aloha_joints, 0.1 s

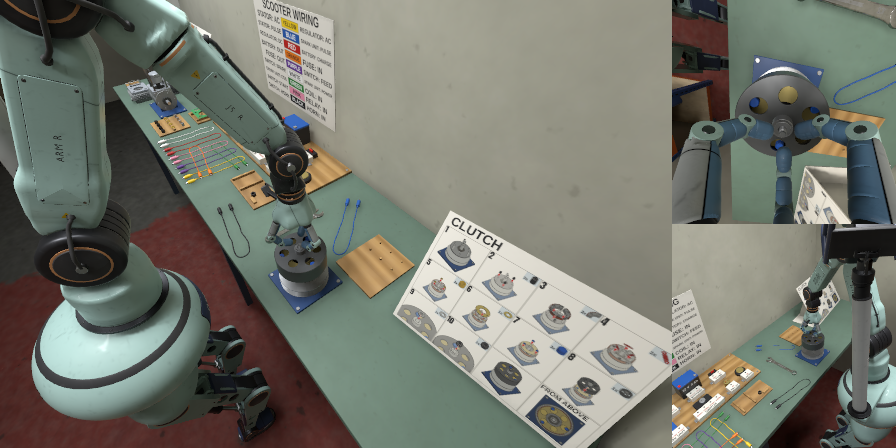R joints 15 10 131 3 32 1, 326 -93 160, 0 0 -100, 95 -32 0, 26, tips 0 -21 132, 18 11 132, -18 11 132. Torso joints 289. Base. Camera 109 -535 736, 41 55 -73, 79 -61 -2
[0.269, 0.175, 2.289, 0.058, 0.563, 0.014, 0.19, 0.000, -0.021, 0.132, 0.018, 0.011, 0.132, -0.018, 0.011, 0.132, 0.289, 0.000, 0.000, 0.000]

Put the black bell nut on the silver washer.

[0.209, 0.160, 2.294, 0.043, 0.571, -0.070, 0.19, 0.000, -0.021, 0.132, 0.018, 0.010, 0.132, -0.018, 0.011, 0.132, 0.289, 0.000, 0.000, 0.000]
